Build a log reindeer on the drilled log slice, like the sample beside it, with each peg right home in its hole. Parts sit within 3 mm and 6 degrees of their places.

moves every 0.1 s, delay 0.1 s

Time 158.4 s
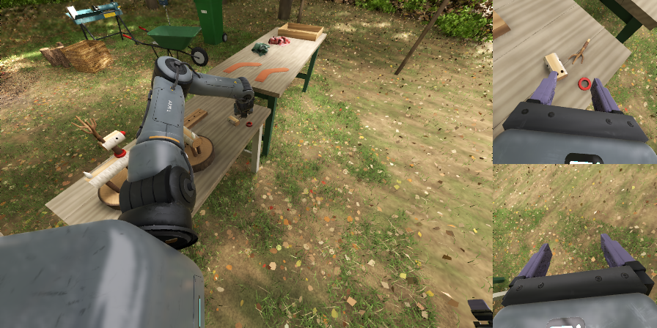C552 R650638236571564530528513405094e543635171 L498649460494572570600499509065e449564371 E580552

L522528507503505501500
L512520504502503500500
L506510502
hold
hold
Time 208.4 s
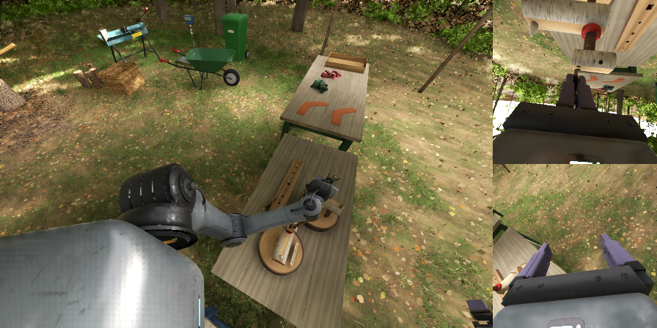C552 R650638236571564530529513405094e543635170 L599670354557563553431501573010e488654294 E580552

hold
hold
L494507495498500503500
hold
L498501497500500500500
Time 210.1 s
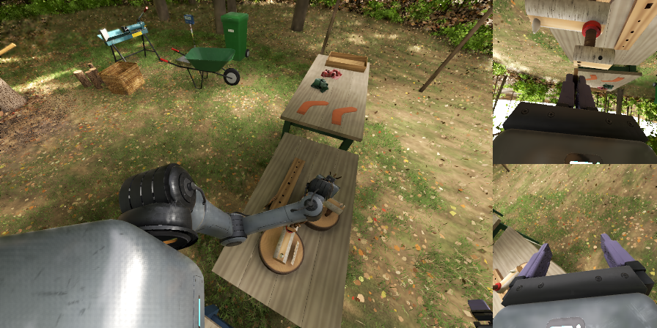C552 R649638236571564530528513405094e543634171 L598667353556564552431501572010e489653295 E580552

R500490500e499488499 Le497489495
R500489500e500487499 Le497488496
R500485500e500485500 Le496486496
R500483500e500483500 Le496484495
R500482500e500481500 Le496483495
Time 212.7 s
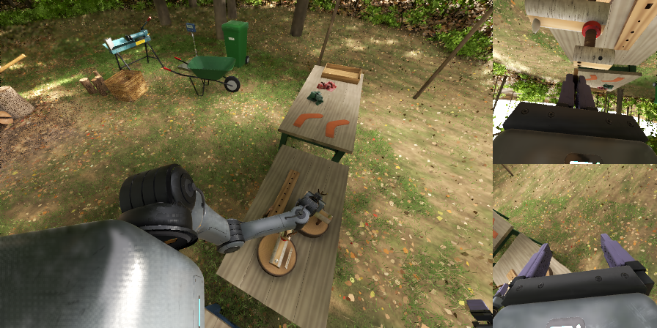C552 R649639236571564530528513405094e543635171 L598705353556564552431502572010e487655290 E580552

L499506501499498503500
L499507501498499503500
L499507501499499502500
L500506500
L500506499500501500500
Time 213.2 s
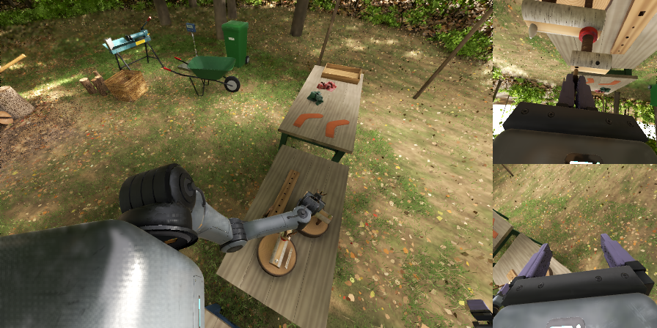C552 R649638236571564530528513405094e543635171 L598708354552568552429500570010e489654291 E580552

L500505500500502500500
L499506500501503499500
L499505499502504498500
L499504499503503497500
L500502499503502497500
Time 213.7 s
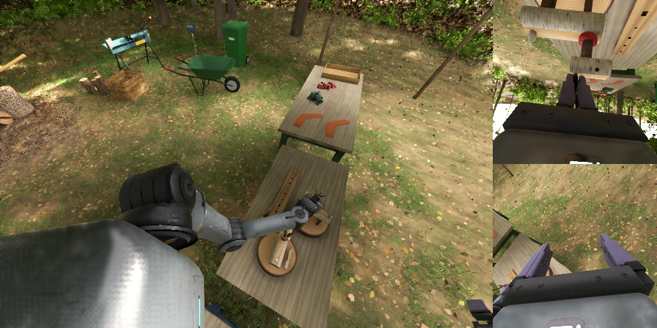C552 R649638236571564530528513405094e543635171 L597711354556565551432500574010e486655291 E580552

L500501499
hold
hold
L500500500500500500521
hold
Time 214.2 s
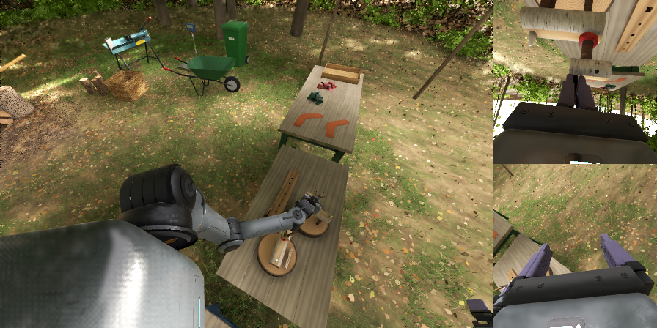C552 R649638236571564530528513405094e543635171 L597712353558563552433500575010e486655291 E580552

hold
hold
hold
hold
hold
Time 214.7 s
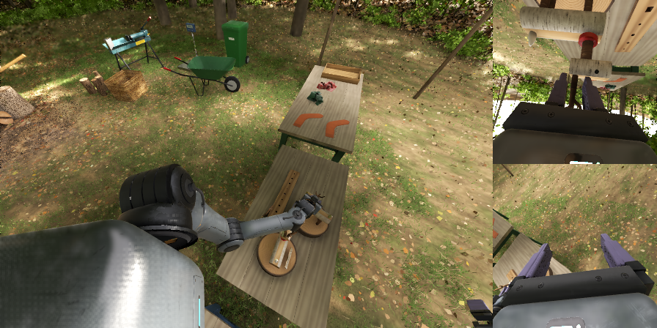C552 R649638236571564530528513405094e543635171 L597712353558563552433500575031e486655291 E580552

hold
L499499499
L496498496
L490495495500500501500
L483491495
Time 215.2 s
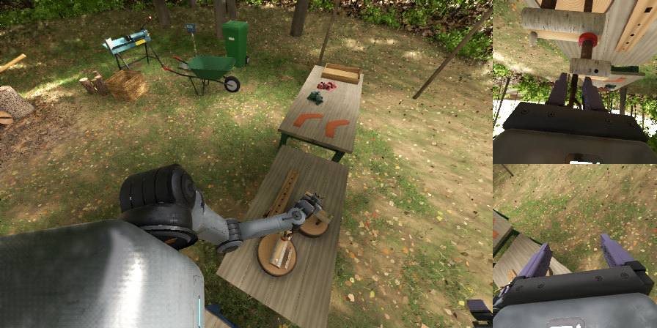C552 R650638236571564530528513405094e543635171 L595711352557564552433499575031e483656290 E580552

L477491503499500501500
L471498515497501503500
L466506526497502504500
L463516529496502505500
L460524526496502505500
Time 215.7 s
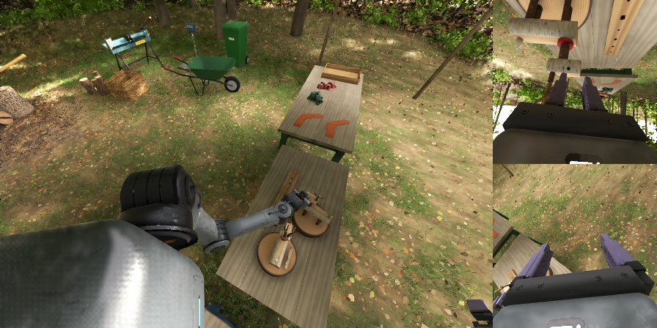C552 R649638236571564530529513405094e543635171 L578712361554569547435499576031e470658292 E580552

L459528522496502505500
L458531516496502505500
L458534509495502505500
L458536501495502505500
L459537495496502505500
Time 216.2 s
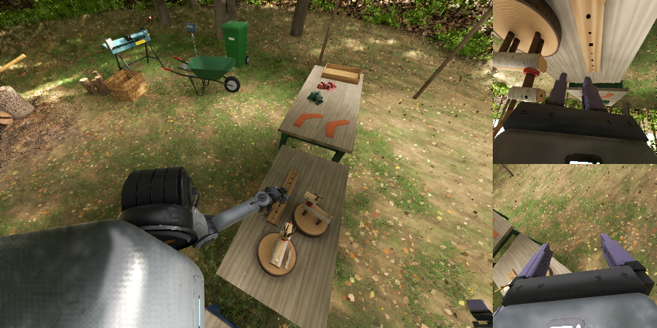C552 R649638236571564530529513405094e543635171 L555729367549578539438500579031e459658295 E580552

L460538489497502505500
L462537485497502505500
L464538482496502504500
L466539481496502504500
L469539481497501504500
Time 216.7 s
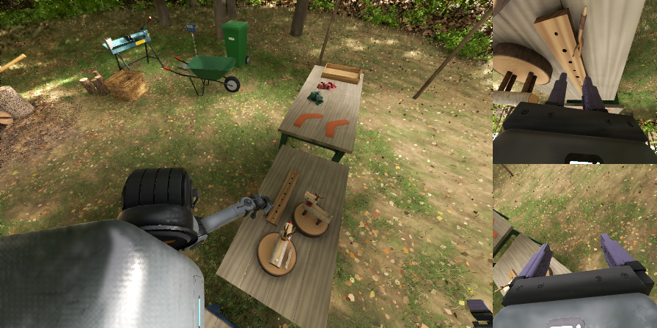C552 R649638236571564530529513405094e543635171 L535751359543584532441500581031e451658293 E580552

L474538483498501503500
L482533487498501502500
L490523493
L497513498
hold
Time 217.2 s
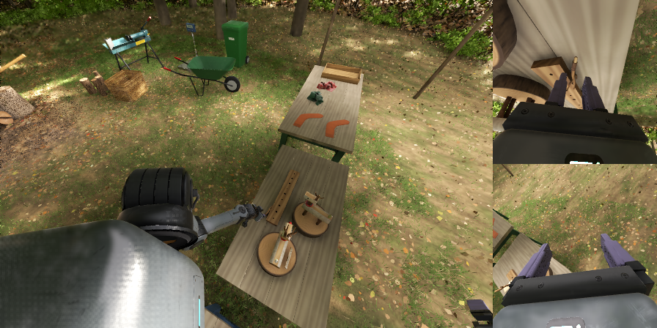C552 R649638236571564530528513405094e543635171 L526766353541586529442500582031e452658294 E580552

L499501500
hold
hold
L502505501500500500489
L503511502500501500500
L505518504
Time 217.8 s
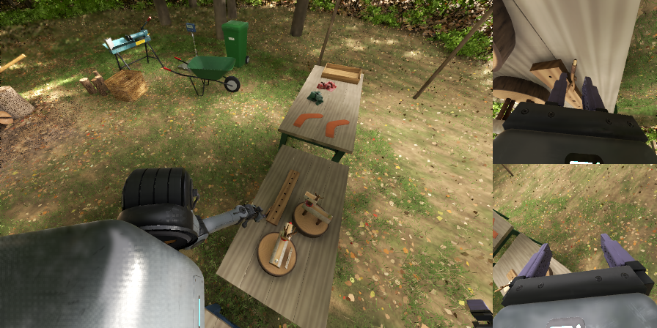C552 R649638236571564530528513405094e543635171 L526768353541586529442500582031e455658296 E580552

L506523504500501501500
L506521504500501501500
L505517503
L502511502
L501506501
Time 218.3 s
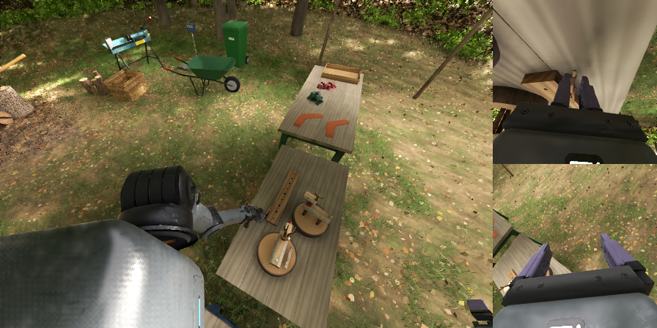C552 R649638236571564530528513405094e543635171 L529778355541587528444500583020e469656305 E580552

hold
hold
hold
hold
L500500500500501500480
hold
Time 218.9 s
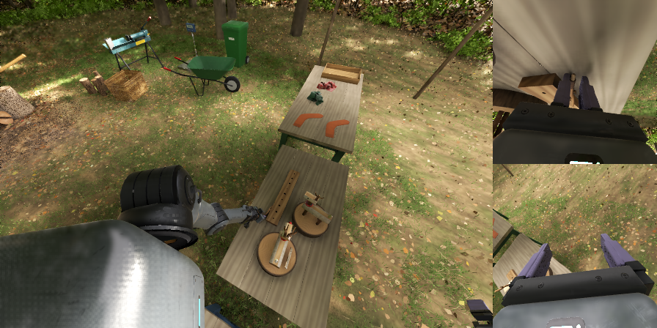C552 R649638236571564530528513405094e543635171 L529779356541587528444500583020e470656306 E580552

L500500500500500500500
hold
hold
hold
L500499499
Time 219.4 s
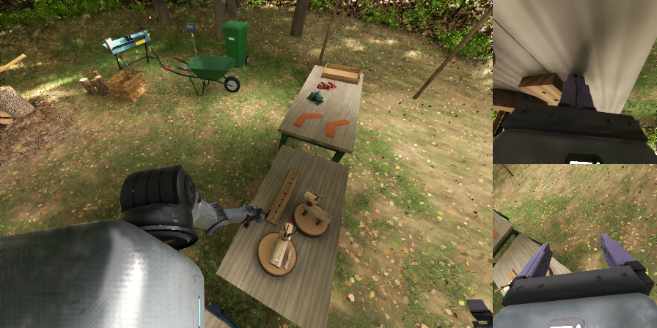C552 R649638236571564530528513405094e543635171 L529779356541587528444500583007e470656306 E580552

L500496499
L500489499
L499480499
L497473493500503500500
L494467484500506500500
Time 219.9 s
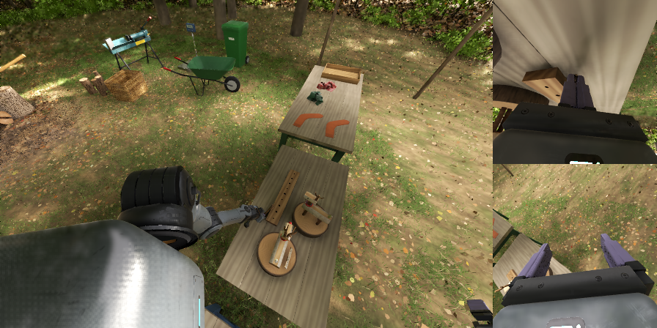C552 R650638236571564530529513405094e543635171 L529773355541587528445500583007e458658299 E580552

L490465474500509500500
L487468464500513499500
L484474456500515499500
L482480452500517500500e461490479
L482485449499518500500e466488482
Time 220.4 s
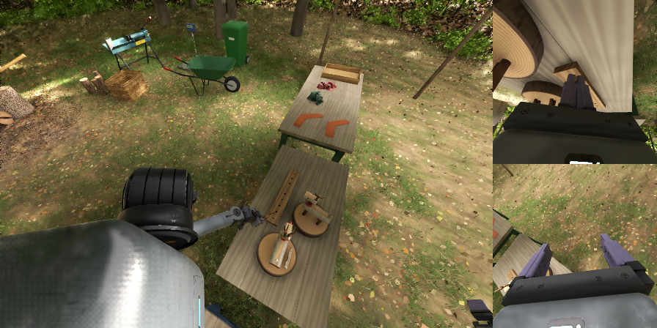C552 R649638236571564530529513405094e543635171 L522756337546587518464499593007e434654286 E580552

L481490448499518500500
L480495448499519500500
L480500448500519500500
L480504448500518500500
L480508448499518500500
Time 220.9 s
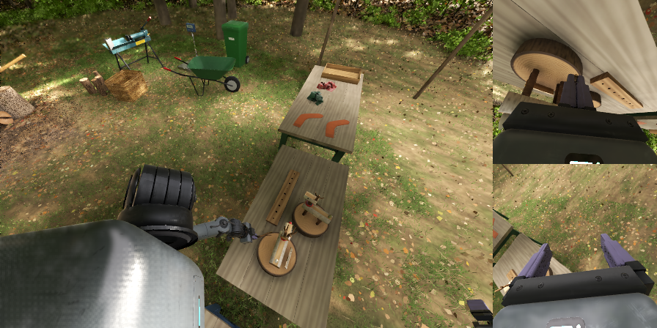C552 R649638236571564530529513405094e543635171 L512752308549587501498500600007e420647280 E580552

L480513449499518500500
L480517451499517500500
L481522453499516501500
L482528457500515501500
L486531465500513500500
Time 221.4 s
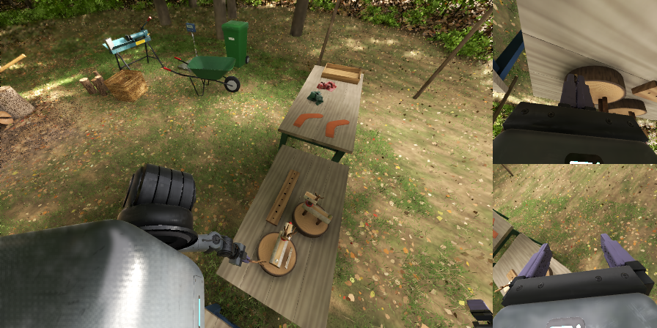C552 R649638236571564530528513405094e543635171 L501762281546588485530501595007e418646280 E580552

L489531474500510500500
L493526485500506501500
L497517493
L499509498
hold
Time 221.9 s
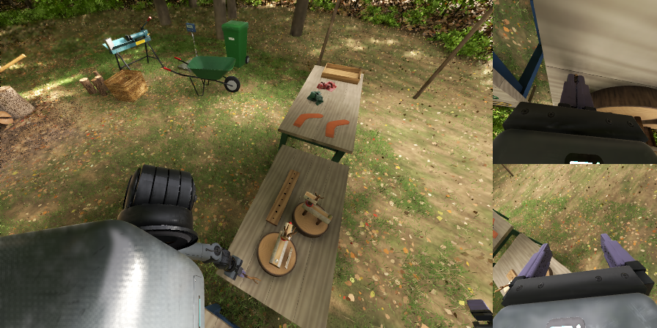C552 R650638236571564530528513405094e543635171 L497775271543588479542501591007e426651282 E580552

hold
L500500500
hold
L500501500
L500503500
L500506500
L500508500499501499500
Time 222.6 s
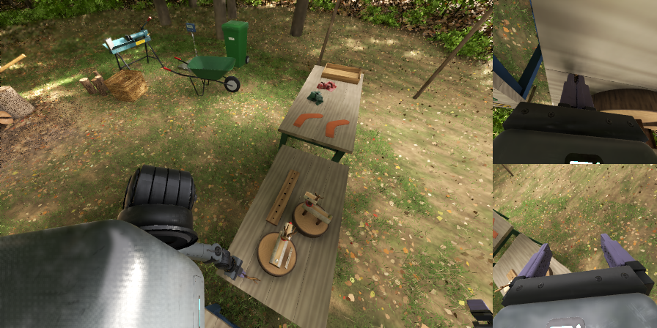C552 R649638236571564530528513405094e543635171 L497777271543588479542501591007e427651282 E580552

L500507500
L500504501500500500500
L500503501
hold
hold
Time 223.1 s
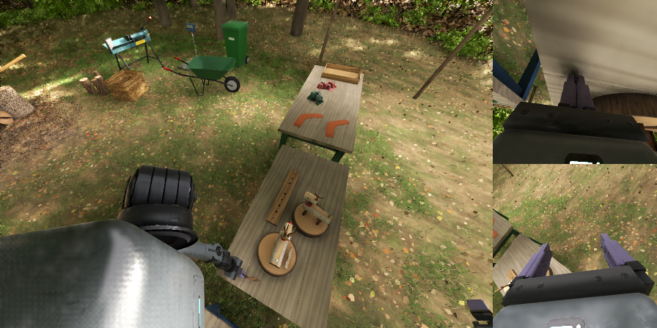C552 R649638236571564530528513405094e543635171 L497779271544587478543501590007e430652283 E580552

L500501500500500501513
hold
hold
hold
L500500500
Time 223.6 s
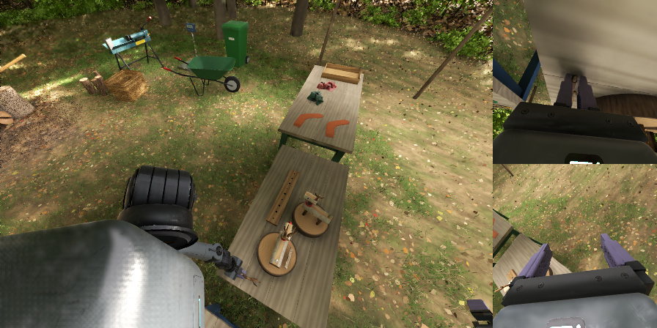C552 R649638236571564530528513405094e543635171 L497779271543587478543502590020e430652283 E580552

hold
hold
hold
hold
L499496501
L498491501
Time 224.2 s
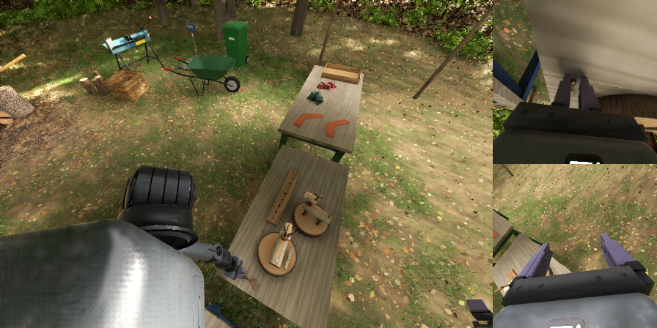C552 R650638236571564530528513405094e543635171 L497779271543587478543502590020e429652283 E580552

L496483502e481492494
L494475503e474488493
L494465502e469483495
L497457502
L499451501
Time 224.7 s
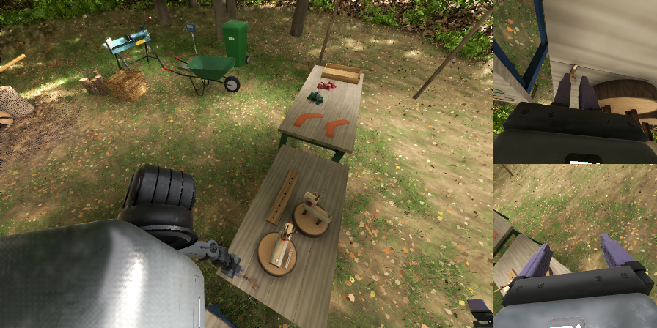C552 R649638236571564530529513405094e543635171 L495762272543588478543502590020e415644280 E580552

L500447500
L500447499500500499500
L500450499
L500461499
L501474500e490488495
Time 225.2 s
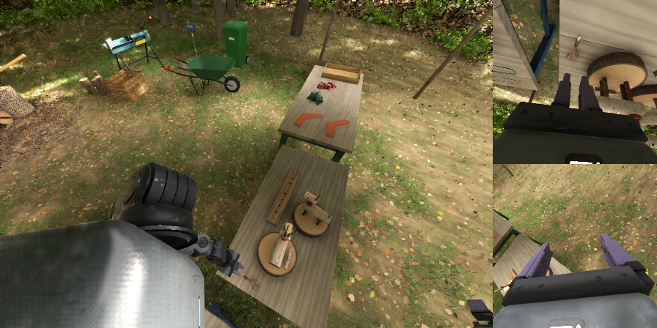C552 R649638236571564530529513405094e543635171 L494736272543587478543501590020e400632278 E580552

L501487499e496495496
hold
hold
hold
hold
B503499499
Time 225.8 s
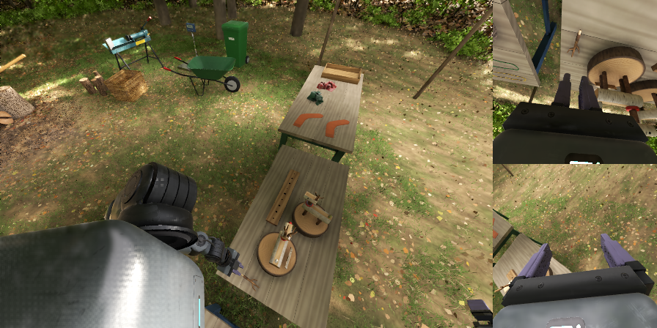C552 R649638236571564530528513405094e543635171 L494732272544587478543501590020e399630277 E580552

B509497498
L502500500 B516496496
B522494494
B528492493
B534490492
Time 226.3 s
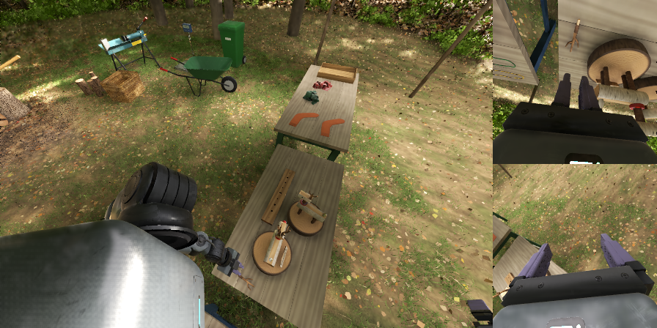C552 R649638236571564530528513405094e543635171 L494732272544587478543501590020e399630277 E580552

B540489490
B545487489
B549485488
B553484487
B557483486
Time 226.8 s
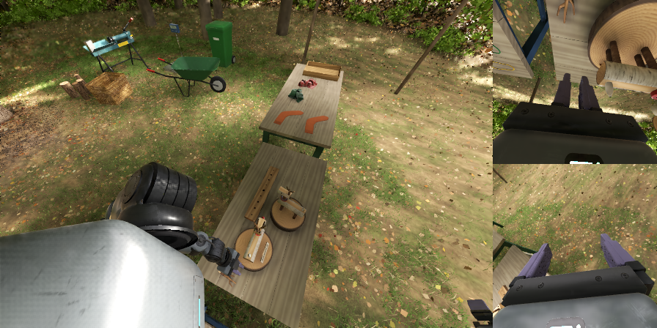C552 R649638236571564530528513405094e543635171 L494732272544587478543501590020e399630277 E580552

B561482485
B564482484
B565481484
B567480483
B568479483
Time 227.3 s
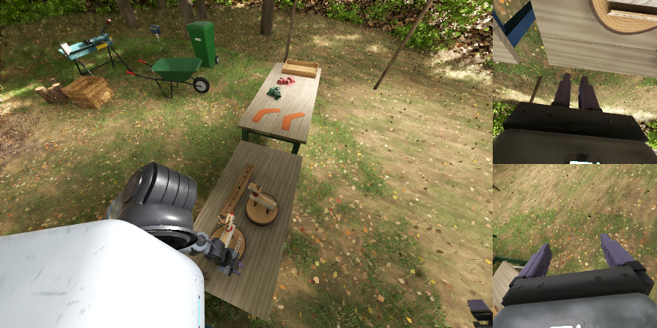C552 R649638236571564530529513405094e543635171 L494732272544587478543501590020e399630277 E580552

B568480483
B568480483
B568480483
B566480483
B564481484
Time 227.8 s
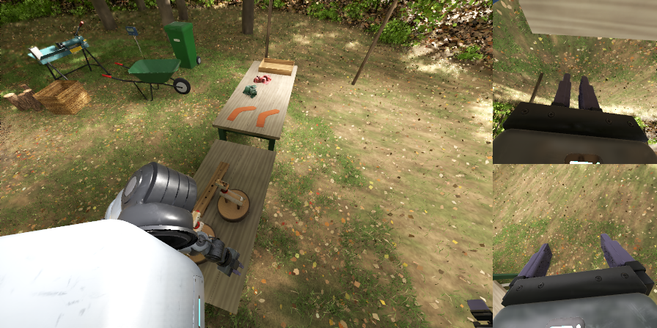C552 R650638236571564530529513405094e543635171 L495732272544587478543501590020e399631277 E580552

B562482485
B559483486
B555484486
B551485487
B546486488
